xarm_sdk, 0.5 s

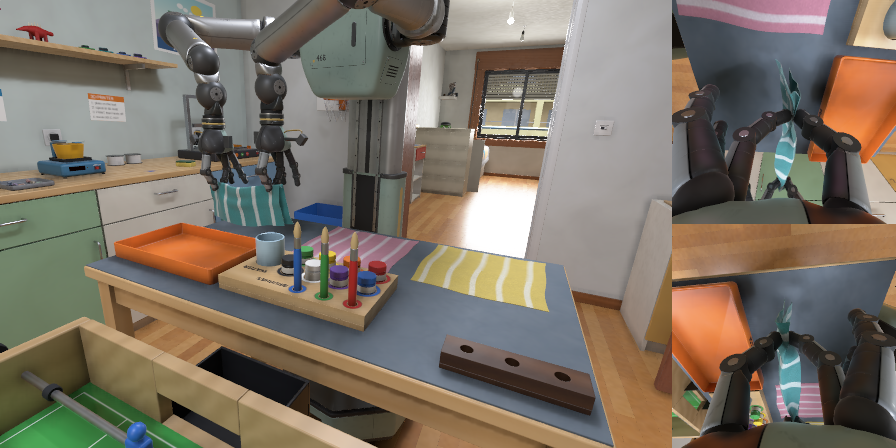R 436 -180 134, 0 1 -100, -99 -16 -1, 1, tips 0 -10 146, 23 77 145, 0 8 148, -23 87 141. L 394 -2 149, 1 1 -100, 99 17 1, 0, tips 0 19 144, 23 -78 145, 0 2 144, -23 -77 145. Base. Camera 1027 662 318, -77 -56 -29, -59 80 2
right.set_servo_cartesian([436.0, -179.5, 134.3, -179.7, 0.3, -81.0])
right.set_gripper_position(4)
right.move_thumb(0.0, -10.4, 146.1)
right.move_index(23.0, 77.2, 145.0)
right.move_middle(0.0, 7.9, 147.8)
right.move_ring(-23.0, 86.8, 141.5)
left.set_servo_cartesian([394.2, -1.9, 149.3, 179.5, -0.4, 99.7])
left.set_gripper_position(0)
left.move_thumb(0.0, 19.3, 143.6)
left.move_index(23.0, -77.7, 144.8)
left.move_middle(0.0, 2.0, 144.4)
left.move_ring(-23.0, -77.4, 145.0)
base.move(0.0, 0.0, 0.0)

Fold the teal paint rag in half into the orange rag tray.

right.set_servo_cartesian([481.6, -172.5, 140.4, -179.6, 0.3, -81.0])
right.set_gripper_position(0)
right.move_thumb(0.0, 9.2, 136.3)
right.move_index(23.0, 77.3, 145.0)
right.move_middle(0.0, -19.8, 132.1)
right.move_ring(-23.0, 88.1, 139.3)
left.set_servo_cartesian([441.0, 7.2, 155.4, 179.5, 0.0, 99.8])
left.move_thumb(0.0, 6.7, 138.7)
left.move_index(23.0, -78.2, 144.7)
left.move_middle(0.0, 19.4, 133.3)
left.move_ring(-23.0, -78.1, 144.8)
